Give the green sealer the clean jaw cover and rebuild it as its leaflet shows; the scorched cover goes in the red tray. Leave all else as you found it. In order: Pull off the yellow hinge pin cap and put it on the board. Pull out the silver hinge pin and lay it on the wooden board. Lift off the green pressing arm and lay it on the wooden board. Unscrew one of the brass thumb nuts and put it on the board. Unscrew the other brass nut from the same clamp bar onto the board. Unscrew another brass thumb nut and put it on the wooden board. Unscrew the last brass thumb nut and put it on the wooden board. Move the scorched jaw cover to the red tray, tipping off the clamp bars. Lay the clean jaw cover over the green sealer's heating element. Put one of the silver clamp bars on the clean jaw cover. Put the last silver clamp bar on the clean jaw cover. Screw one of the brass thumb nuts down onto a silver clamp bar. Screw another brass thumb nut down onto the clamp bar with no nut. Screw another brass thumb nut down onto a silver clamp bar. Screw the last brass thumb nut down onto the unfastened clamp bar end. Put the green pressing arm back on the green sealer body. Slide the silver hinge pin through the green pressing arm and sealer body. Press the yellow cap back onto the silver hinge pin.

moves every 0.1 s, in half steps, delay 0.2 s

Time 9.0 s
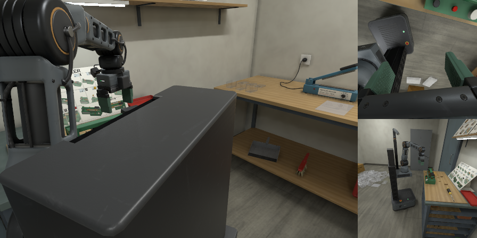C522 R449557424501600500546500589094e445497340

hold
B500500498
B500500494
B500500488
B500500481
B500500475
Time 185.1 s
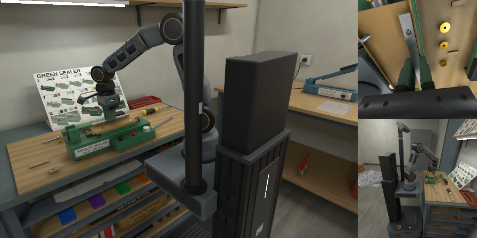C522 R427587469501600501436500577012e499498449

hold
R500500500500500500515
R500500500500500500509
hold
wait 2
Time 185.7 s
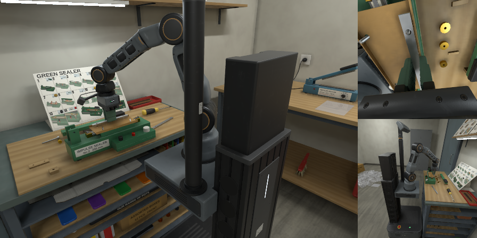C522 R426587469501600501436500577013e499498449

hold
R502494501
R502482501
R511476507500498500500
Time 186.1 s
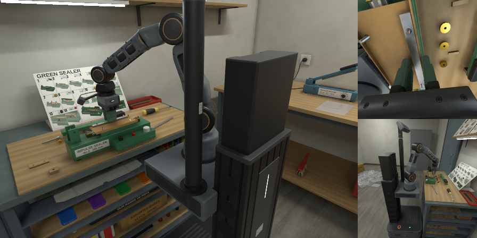C522 R426587469501600501436500577021e499498449

R524480516500496500500
R543486531498494501505
R562488546500492500500
R577490556500492500504
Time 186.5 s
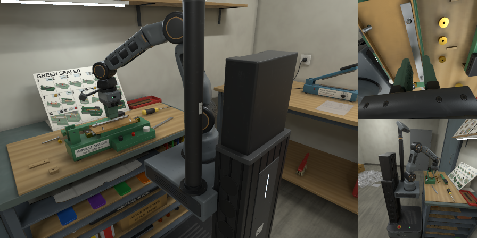C522 R429583471501600501435500576021e502497448

R586490564500492500500
R591490567500492500500
R593490568502490499500
R593496568501490498503
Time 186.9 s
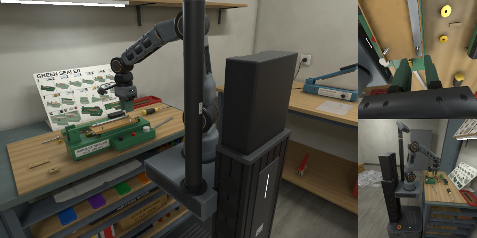C522 R445581483500600500431500572026e513495447

R591506567501490498500
R586528564502488499505
R575554557502488499500
R557574544501488498500
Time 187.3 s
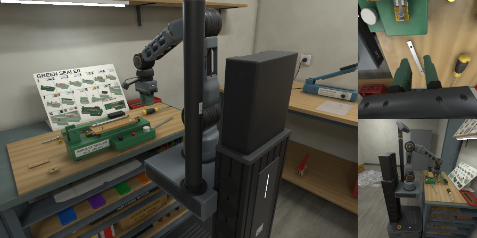C522 R466580497500600500425500567025e520495443

R535584525501490498500
R516574512502492499500
R506550507
R502528501500498500500
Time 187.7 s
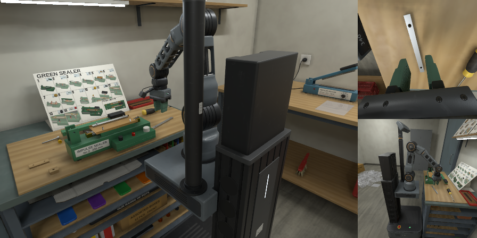C522 R478595507500600500420500560030e516495450

hold
R500502500
hold
hold
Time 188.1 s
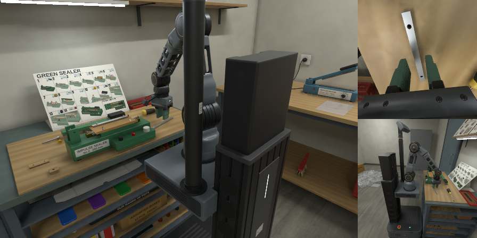C522 R479603507500600500418500558030e513496454

R500514500500498500495
R502526499502498499494
R502532499
R501528498500498500504
R500518500
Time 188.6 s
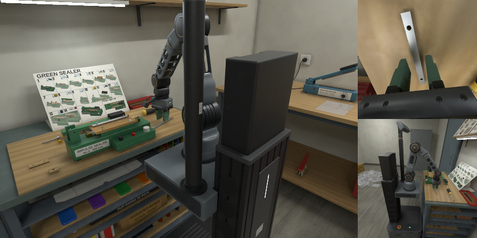C522 R479605507500600500418500557030e512496456

hold
hold
R500498500500500500483
hold
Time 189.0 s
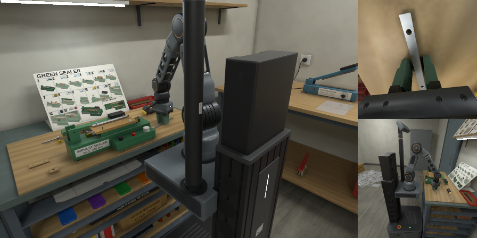C522 R479610507500600500417500556024e510497459

hold
hold
hold
hold
hold
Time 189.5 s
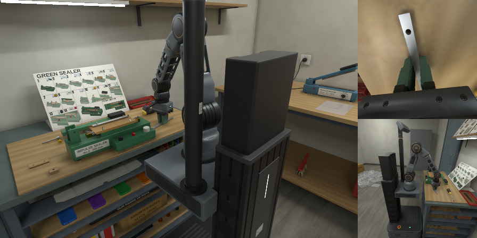C522 R479609507500600500417500556012e510497459

hold
R500486500
R498468501500502500500
R495444497500506500500
R491424497500506500500
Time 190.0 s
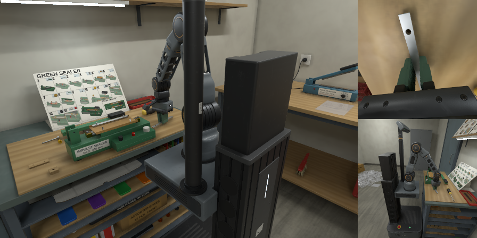C522 R479607507500600500418500557012e511497458

R480412489500508500500
R464412484498510501500
R441432476498510501500
R419454468498510501500
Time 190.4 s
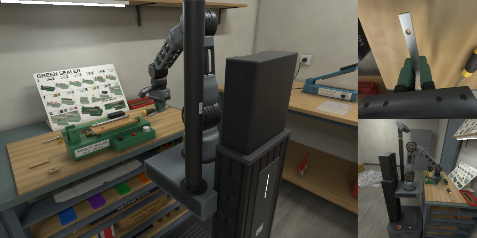C522 R476590506500600501421499561012e517495448

R409472454498508499500
R408484442500508500500
R414490428500510500500
R424492414498510501500
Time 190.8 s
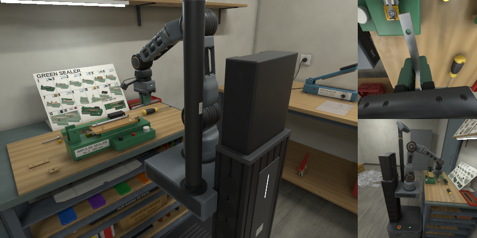C522 R458580497501600501426500567012e517495446

R437490402499508502500
R448490396498508501500
R460492401498508501500
R471496410498508501500
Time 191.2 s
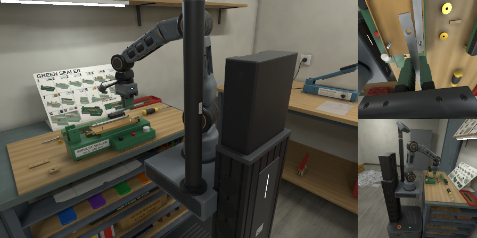C522 R443578478500600501430499572012e514495446

R480506427498506501500
R486518446498506501500
R491526469
R498528488498502501500
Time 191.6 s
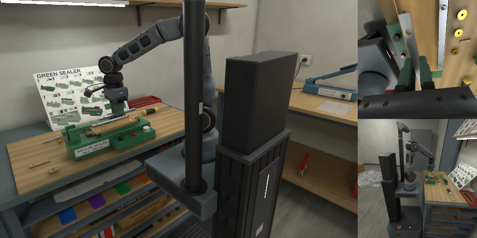C522 R437578460500600501434499575012e514495445

R499518498500502500500
hold
hold
hold
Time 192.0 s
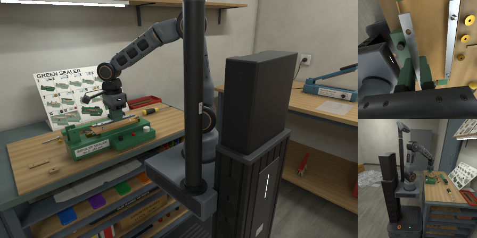C522 R436583457500600501436500577012e512495445

R500502500
R502506499
R502510499
R500510500
R500510500
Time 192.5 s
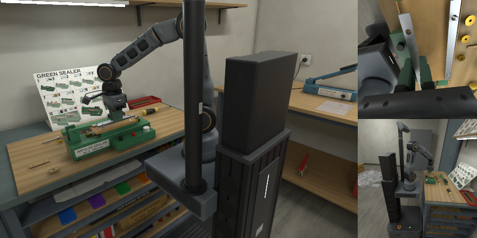C522 R437583457500600501436500577012e511495445

R500510500
R500510500
R500508500
R500508500
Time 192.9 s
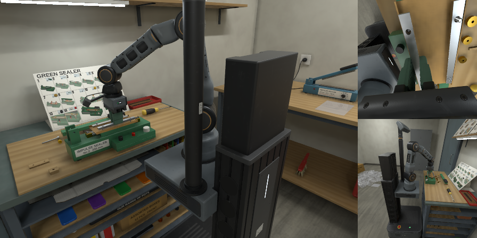C522 R437586457500600501436500577012e510496445

R500506500
R500504500
hold
hold
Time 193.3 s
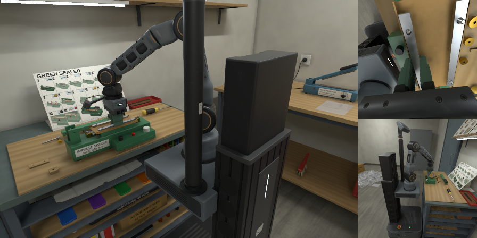C522 R437587457500600501436500577012e509496445

R500500500500500500514
R500500500500500500509
hold
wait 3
R501498502
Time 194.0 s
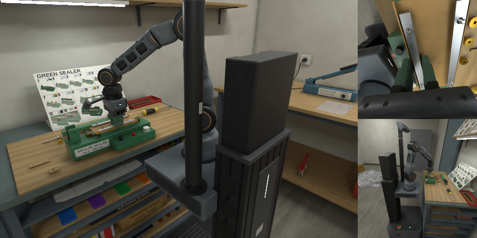C522 R437588457500600501436500577021e509496445

R501486502
R500472506500500500503
R498460528
R493456552500500500507
R488456581
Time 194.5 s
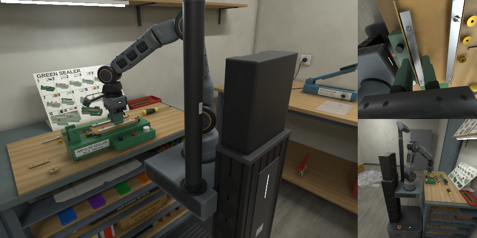C522 R437585457500600501436500577021e511496445

R488462600500500500505
R486488608
R486520606
R488562587
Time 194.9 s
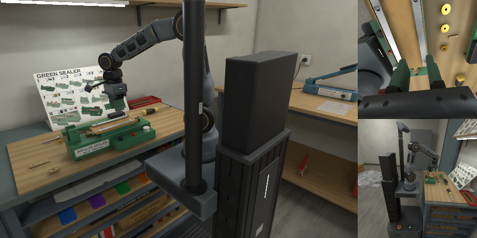C522 R434575474500600500436500577033e509496447

R493594561
R496600535
R499592517501500502503
R500570506
